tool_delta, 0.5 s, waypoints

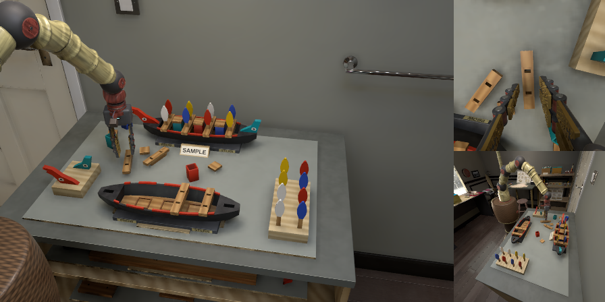R -388 886 1222, -1 100 -1, -100 -1 -10, 38. Base. Camera 966, -1 59 81, 100 1 0

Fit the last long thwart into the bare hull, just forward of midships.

R499498544500500500500 B500500500
